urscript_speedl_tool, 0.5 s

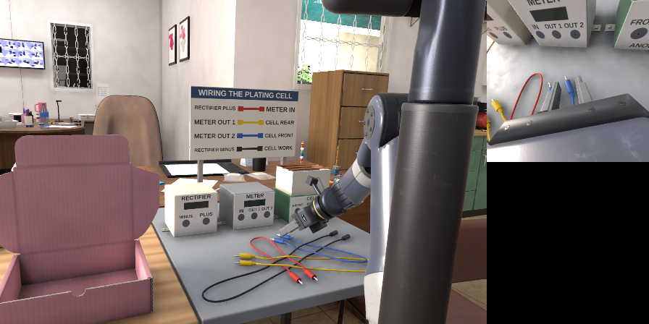R 141 367 967, -58 65 49, 65 1 76, 31. Base. Camera 396, 1 18 98, 100 -3 0

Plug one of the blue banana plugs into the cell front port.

speedl(in_tool([-0.018, 0.000, 0.017, 0.00, -0.01, 0.00]), a=5)
rq_move(184)
set_base([0.000, 0.000, 0.000])
